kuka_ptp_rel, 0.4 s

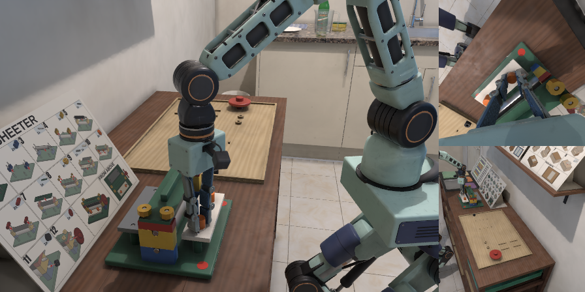R joints -15 24 0 104 0 53 62, 489 119 87, 0 0 -100, 73 68 0, 22. Torso joints 239. Base. Camera 503 746 548, -8 -90 -44, -100 9 -1

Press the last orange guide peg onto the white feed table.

PTP_REL {A1 0.08, A2 -1.13, A3 -0.03, A4 -0.38, A5 0.02, A6 1.43, A7 -0.12}
GRIP(10.3)
